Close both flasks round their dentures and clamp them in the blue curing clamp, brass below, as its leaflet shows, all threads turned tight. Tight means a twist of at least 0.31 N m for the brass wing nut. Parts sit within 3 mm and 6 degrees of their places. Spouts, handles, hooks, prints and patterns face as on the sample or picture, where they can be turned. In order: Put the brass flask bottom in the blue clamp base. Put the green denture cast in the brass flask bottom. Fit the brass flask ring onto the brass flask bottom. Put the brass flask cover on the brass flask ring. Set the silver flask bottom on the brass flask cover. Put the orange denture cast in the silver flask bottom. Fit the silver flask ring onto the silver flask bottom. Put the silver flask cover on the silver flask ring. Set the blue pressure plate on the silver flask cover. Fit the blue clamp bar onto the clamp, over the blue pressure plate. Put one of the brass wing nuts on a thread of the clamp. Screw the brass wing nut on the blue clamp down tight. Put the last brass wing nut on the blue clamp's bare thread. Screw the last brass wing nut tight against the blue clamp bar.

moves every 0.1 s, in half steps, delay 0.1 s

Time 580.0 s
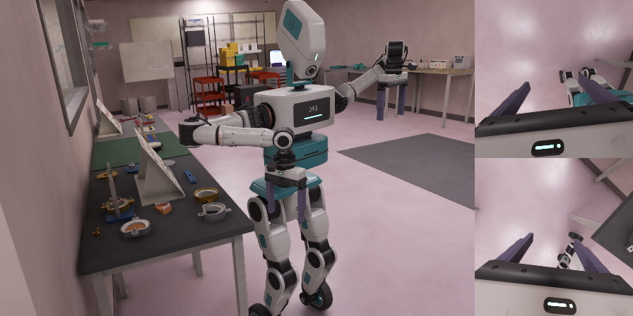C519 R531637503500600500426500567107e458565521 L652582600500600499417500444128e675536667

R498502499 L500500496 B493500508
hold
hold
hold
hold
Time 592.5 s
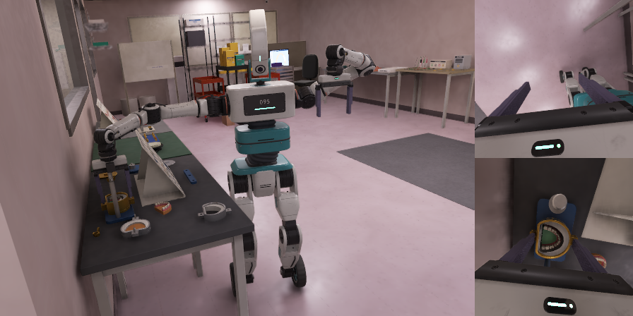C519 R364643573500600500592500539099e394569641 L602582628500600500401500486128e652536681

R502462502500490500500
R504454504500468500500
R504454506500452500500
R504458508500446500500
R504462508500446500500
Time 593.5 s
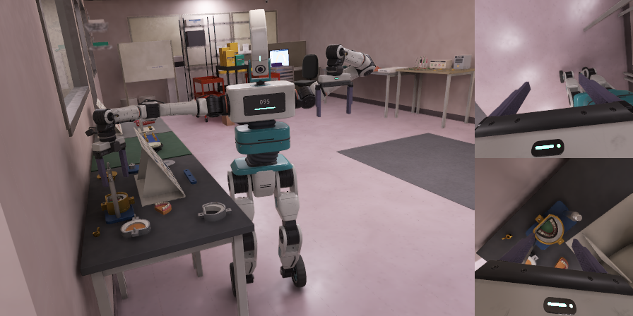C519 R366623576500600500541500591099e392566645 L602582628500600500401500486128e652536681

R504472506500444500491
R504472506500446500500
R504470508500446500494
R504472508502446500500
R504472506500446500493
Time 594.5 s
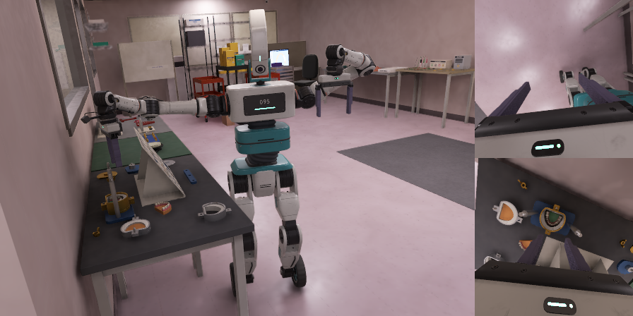C519 R368607580500600500440500580057e392563647 L602582628500600500401500486128e652535681

R506468510500446500500
R506470510500450502500
R506480508500458500500
R504502506502466500500
R500516502502476500500
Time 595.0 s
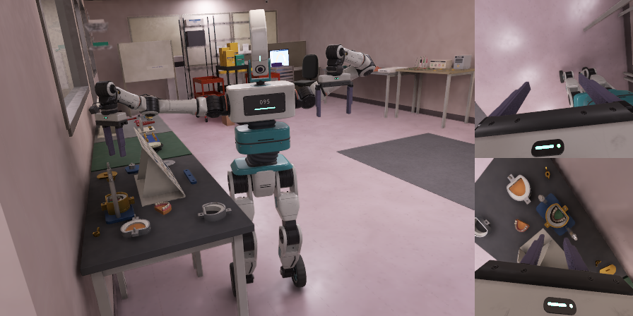C519 R370598582500600499410500543050e392561648 L602582628500600500401500486128e652536681

R498514500500488500500
hold
hold
hold
hold
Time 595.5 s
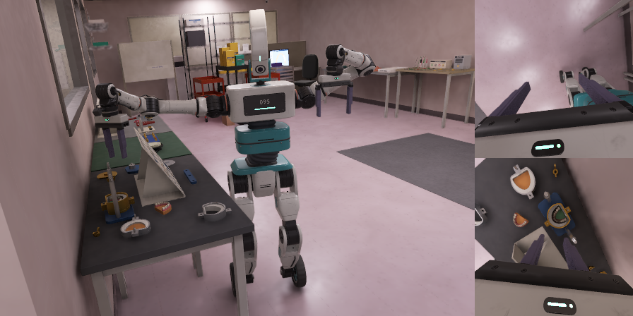C519 R370601583500600500405500532050e392562649 L602582628500600500401500486128e652536681

hold
R500500502
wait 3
B500500497
B500500485
R498502500 B500500467
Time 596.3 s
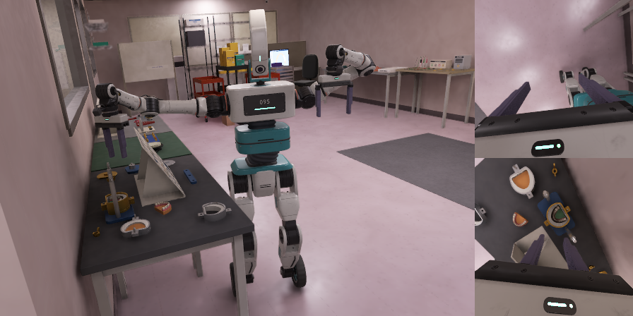C519 R369601584500600500406500533050e391562649 L601582628500600500401500487128e652536680

R496502502 B500500452
L496500498 B500500444
R498500502 L498500498 B500500444
B500500452
B500500467
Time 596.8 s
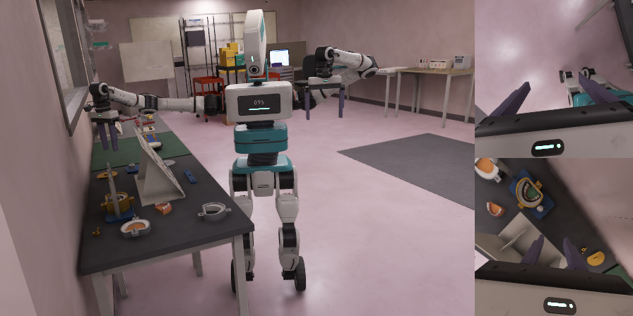C519 R350601616500600500414500550050e385562673 L586582614500600500400500506128e647535658

R501498498 L502500501 B500500485
R503498497 B503500490
R503500497 B509500481
B515500464
R496504499 B520499450
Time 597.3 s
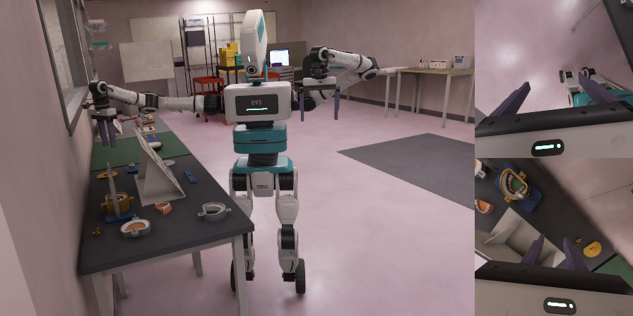C519 R344600628500600500418500557050e384562684 L580582606500600500401500514128e643536645

L497500499 B524498440
R499500503 B527498435
B527499432
L499500498 B526499434
B524498440
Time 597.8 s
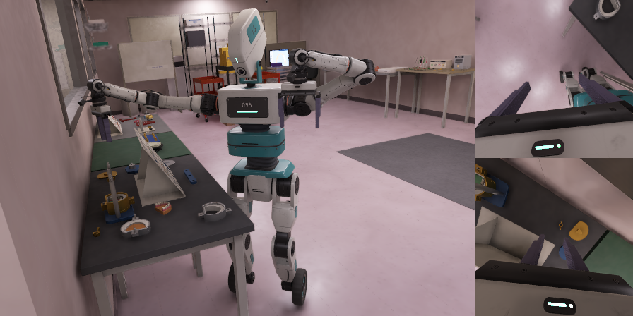C519 R330601659500600500434500575050e382562703 L553583581500600500407500537128e625535606

B520499450
B515499463
R502498499 L504500502 B509500478
hold
R502498499
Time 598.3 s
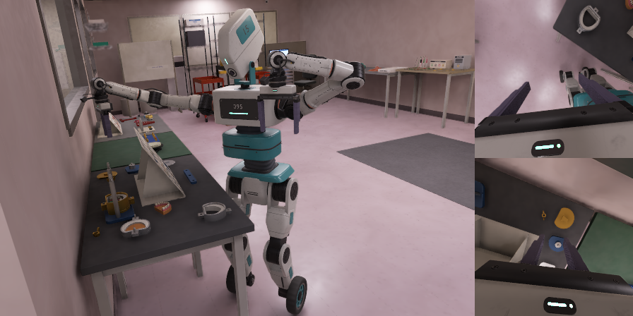C519 R325601679500600500446500584050e383562717 L534582569500600500414500551128e606535579

R502498499
L500500500
hold
hold
hold
R496514501500484500500
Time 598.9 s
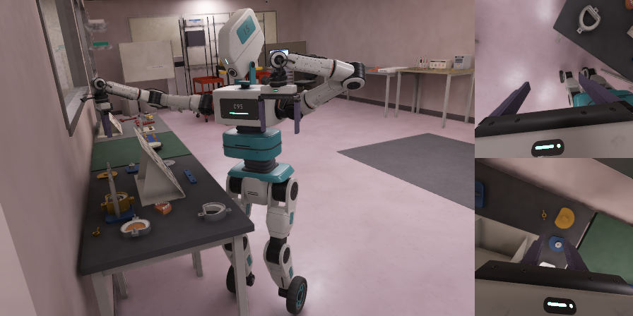C519 R325601678500600500446500584050e383562717 L535582570500600500414500551128e607536580

R490530503500464500500
R488536505500454500500
R488536505500448500500
R488534505500446500500
R490532503500446500500
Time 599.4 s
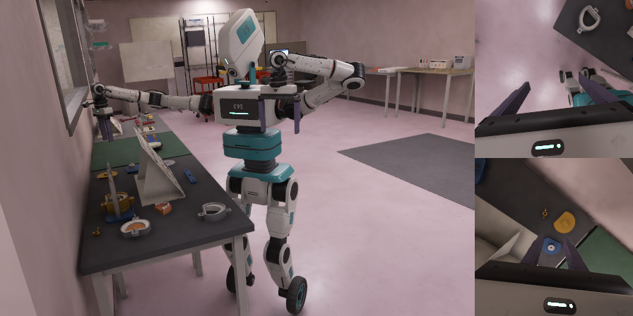C519 R323608679500600500421500562050e383564717 L535582570500600500414500551128e606536580

R491530505500446500500
R491530505500446500500
R490528503500446500500
R490528503500444500500
R491526502498444501500
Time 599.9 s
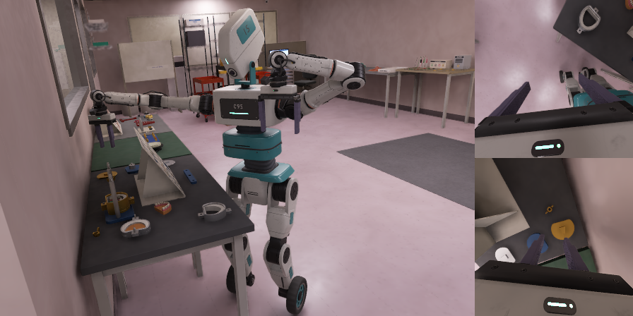C519 R320617681500600500401500514050e383566717 L535582570500600500414500551128e606536580

R493526504500446500500
R493526504500446500500
R491526502500446500500
R490526503500446500500
R490526503500444500500
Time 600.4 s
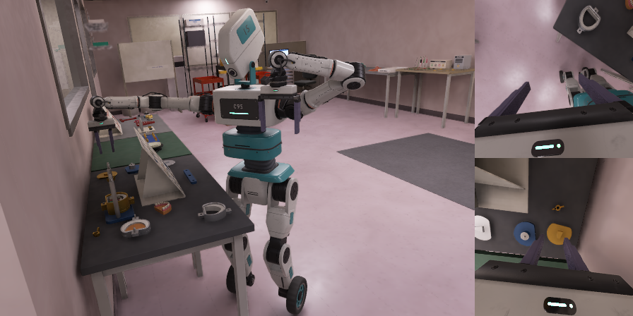C519 R318624681500600500408500462050e383567717 L535582570500600500414500551128e606536580

R493528504500446500500
R493526504500446500500
R491526505500446500500
R491528502500446500500
R491528502500444500500e497498490
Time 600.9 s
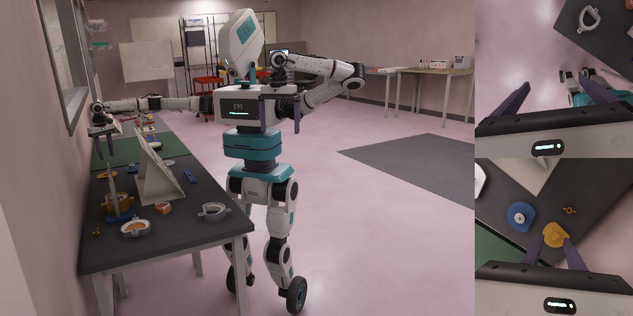C519 R315632683500600500444500417050e382568715 L535582570500600500414500551128e606536580

R490530503500444500500e498496488
R490530503500446500500
R490532503500446500500
R490536503500446500500
R488538505498448501500
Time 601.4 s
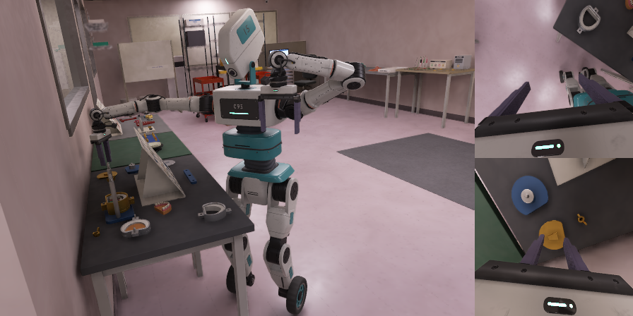C519 R313640683500600500488500401050e381569712 L535582570500600500414500551128e606536580

R490534503498458501500
R491528502500470500500
R496516501
R498504501500496500500
hold
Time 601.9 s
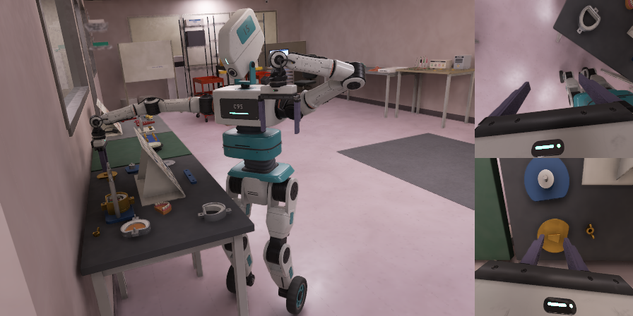C519 R310649684500600500522500402050e380571709 L535582570500600500414500551128e606536580

hold
R500514500
R500526500
R500530500
R500526500
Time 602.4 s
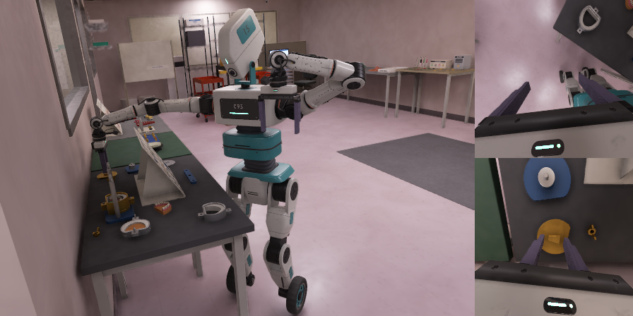C519 R310651684500600500522500403050e380572708 L535582570500600500414500551128e606536580

R500514500
hold
hold
R500500500501500502470
hold
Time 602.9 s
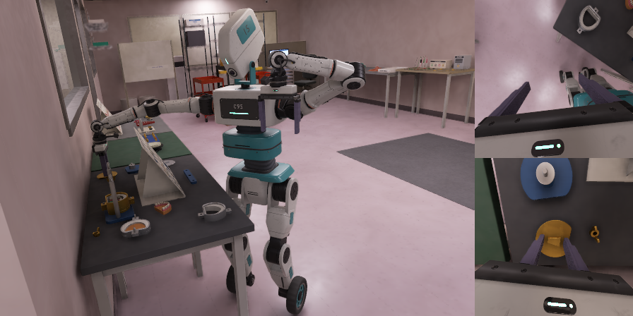C519 R310655684500600500523500403050e380573707 L535582570500600500414500551128e606536580

hold
hold
hold
hold
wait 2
R502488496
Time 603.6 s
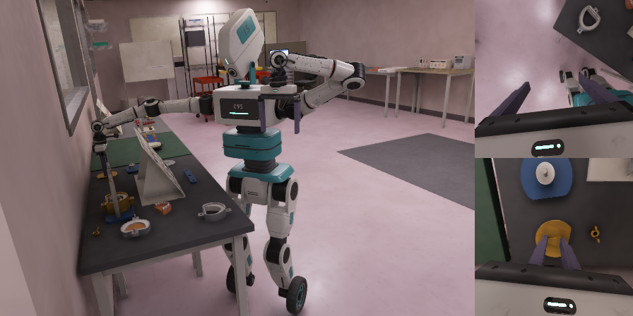C519 R310655684500600500523500403032e380573708 L535582570500600500414500551128e606536580

R505472491499504498500
R513446478499512498500
R521422466500520500500
R525414455500528500500
R527414451500534500500
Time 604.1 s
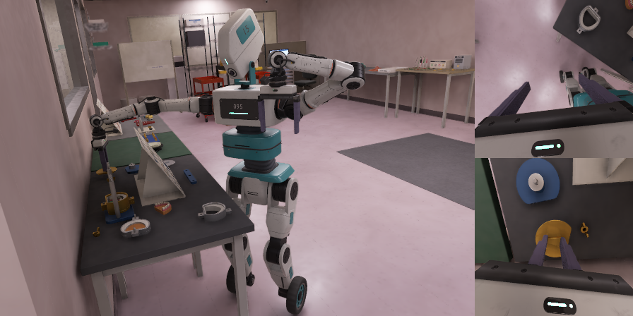C519 R313645680500600500514500401032e381570711 L535582570500600500414500551128e606536580

R529414450500538500500
R530414449498540501500
R530414449497542500500
R530414449499544498500e500468479
R530414449500546500500
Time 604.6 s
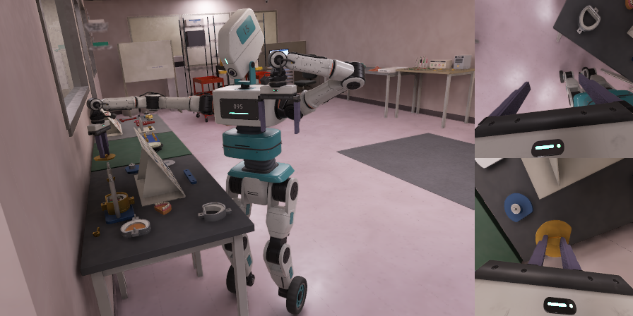C519 R320622666500600500477500403032e381565710 L535582570500600500414500551128e606536580

R530414449500544500500
R531416450500542500500
R531416450500542500500
R530414449500540500500
R529416450498536501500
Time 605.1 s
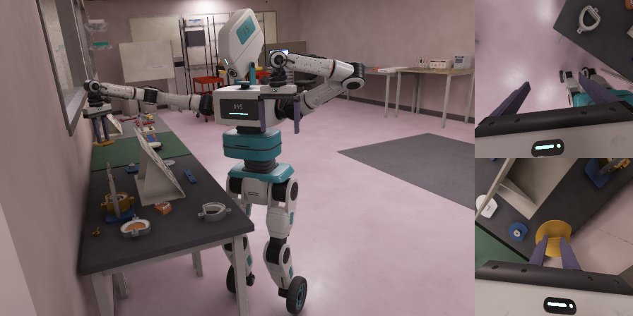C519 R329599652500600500439501421032e381555701 L535582570500600500414500551128e606536580

R527424454498530501500
R523434462500522500500
R517454473500514500500
R508472485500508500500e509478489
R505486496e506486498
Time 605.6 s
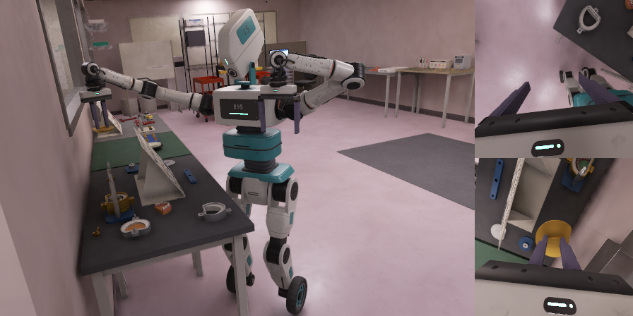C519 R335581641500600500421500439032e383546689 L535582570500600500414500551128e606536580

Re503496497
hold
hold
hold
R500496500
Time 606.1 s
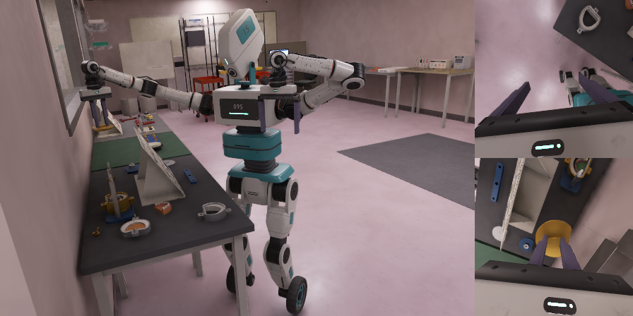C519 R336579640501600500420500440032e383544688 L535582570500600500414500551128e606536580

B499500504
B496500514
R503494500 B492500529
R504492499 B489500543
L506500501 B486499555
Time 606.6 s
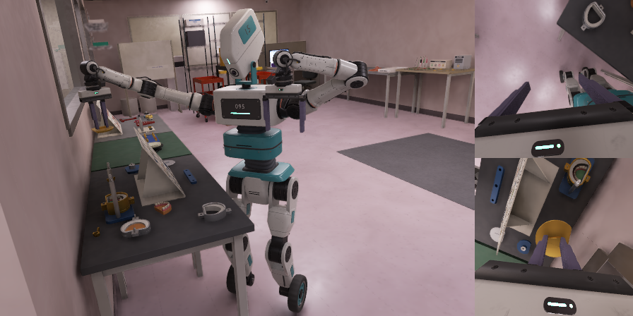C519 R339580631501600500424501435032e384544684 L542582573500600500411500545128e611536585

R503496498 B483499563
R502496499 B482499568
R503494501 B482499569
B482499567
B484499562
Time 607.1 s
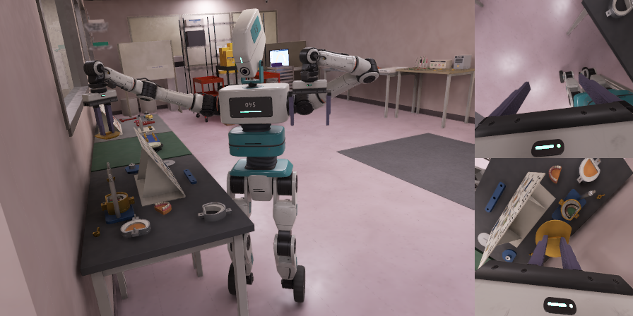C519 R359579597500600500443501418032e389544659 L570582592500600500402500521128e633536620

B486499553
B489499541
R499496502 B493500527
B497500512
R497496503 L498500498
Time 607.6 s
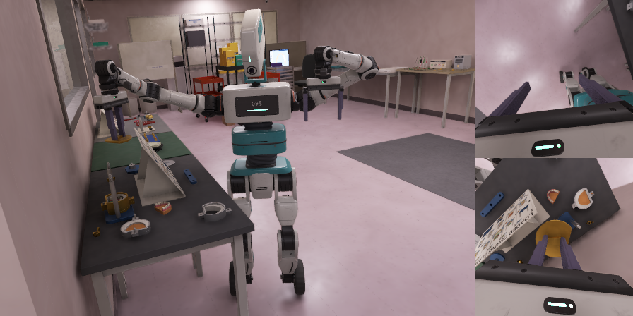C519 R376579578500600500457500410032e396544643 L585582608500600500400500505128e644536649

hold
hold
hold
R500508498
R493528497
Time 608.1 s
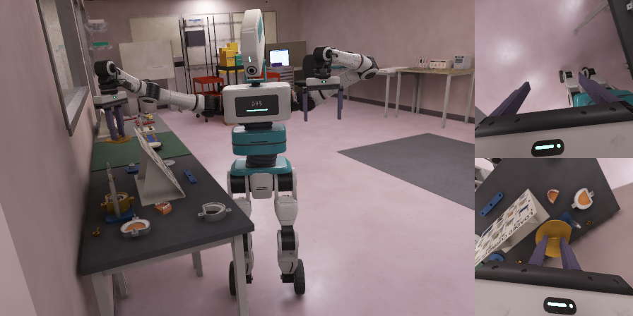C519 R375580579500600500457500410032e396544643 L585582608500600500400500505128e644536649

R487552495500504500500
R484570491500510500500
R484582491500522500500
R481586490500536500500
R481586490498544500500
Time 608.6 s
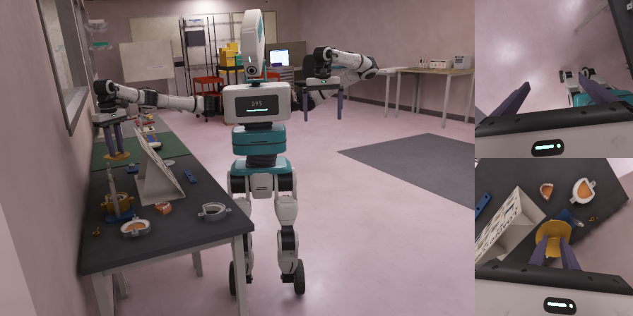C519 R371599576500600500445500416032e392552645 L584582608500600500400500505128e644536649

R481586490498548500500
R481586490500550500500
R481584490500548500500
R483578489500540502500
R486570493500532502500
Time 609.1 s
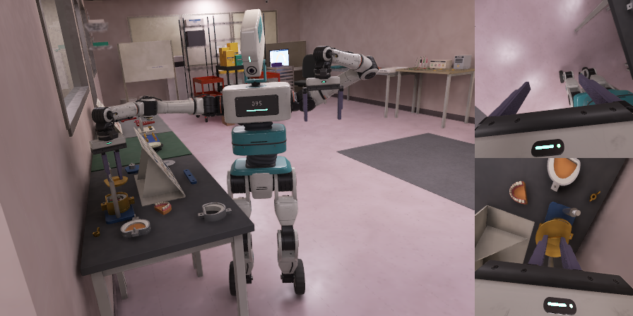C519 R366624573500600500414500449032e390561644 L584582608500600500400500505128e644536649

R491548496500520500500
R493526497500510500500
R500508498
R502498500
hold
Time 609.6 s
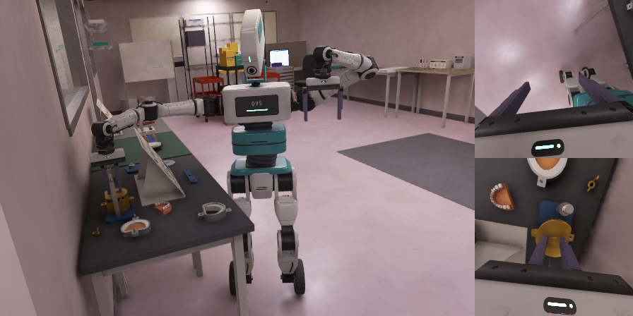C519 R364635572500600500408500461032e391566642 L584582608500600500400500505128e644536649

hold
hold
hold
hold
R502494502
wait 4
R500498500
R500500500
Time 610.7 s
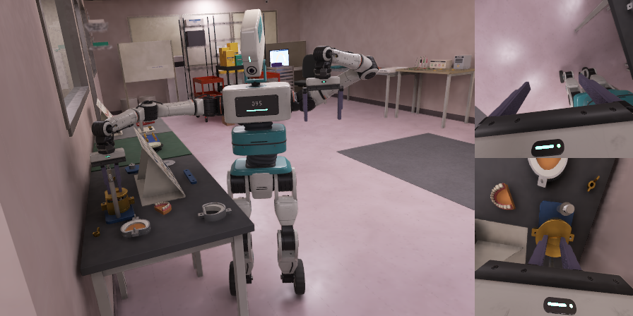C519 R364635572500600500408500461032e391566642 L584582608500600500400500505128e644536649

R500500500
R500500500
R500502500
R502504500
R502504500
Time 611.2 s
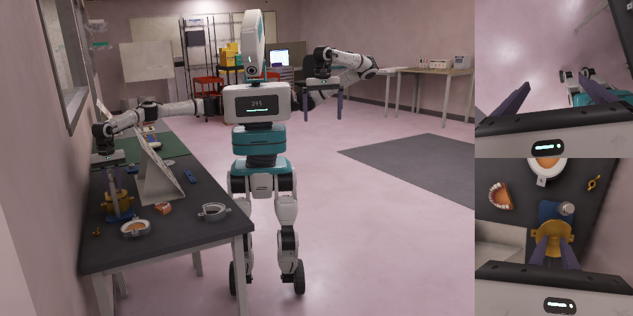C519 R363636572500600500408500461032e391567642 L584582608500600500400500505128e644536649

R502504500
R500506502
R500504502
hold
hold
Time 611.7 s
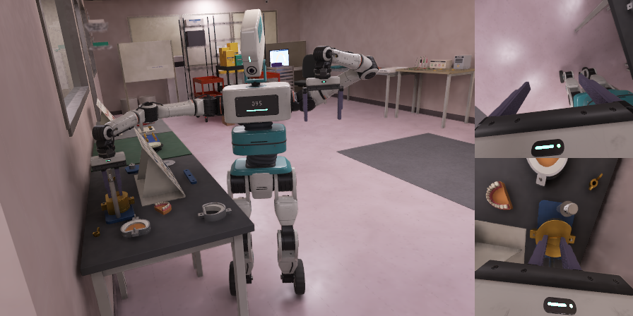C519 R364639572500600500408500461032e391567642 L584582608500600500400500505128e644536649

R500500500498500500510
hold
hold
hold
hold
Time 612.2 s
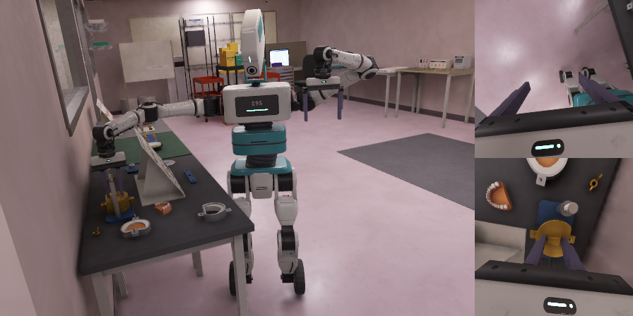C519 R364639572500600500408500461042e391568642 L585582608500600500400500505128e644536649

hold
R502492500e500492500
R506476499e500484500
R519470492500508500500
R540476479500522500500
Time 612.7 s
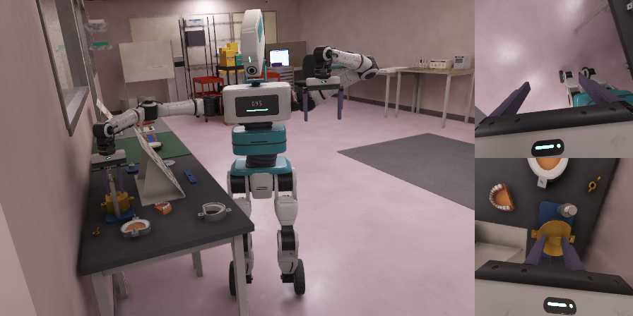C519 R365635572500600499407500462042e391566642 L585582608500600500400500505128e644536649

R558486467500536500503
R567494462502548500500
R569500462502554500529
R566502465500554500500
R562504466498554500540
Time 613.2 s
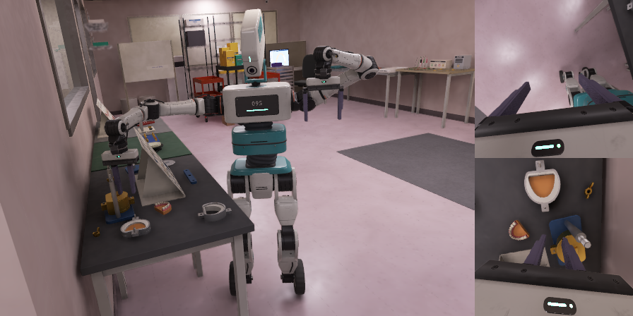C519 R382633562500600500400500502052e395564637 L585582608500600500400500505128e644536649

R560504466500556500534
R562504466500556498540
R564506465500556498528
R567508462500556500510
R575508459498554500500e538494459
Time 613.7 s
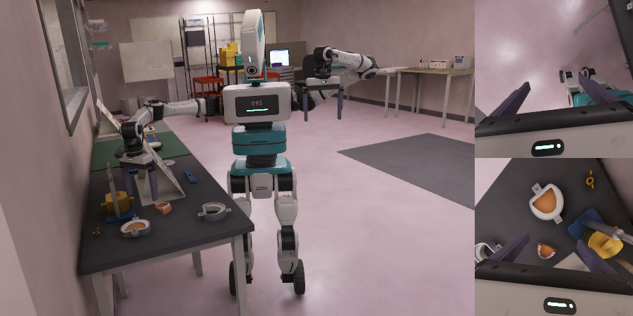C519 R399634553500600500415500553128e401564629 L585582608500600500400500505128e644536649

R575514459498542500500
R567522462500524500500
R549528473500510500500
R524526487
R505520497
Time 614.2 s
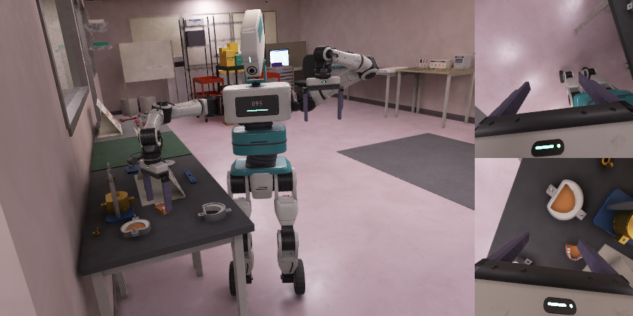C519 R416640543499600500433500574128e412565618 L585582608500600500400500505128e644536649

hold
hold
R500500500
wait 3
R498502500
hold
hold
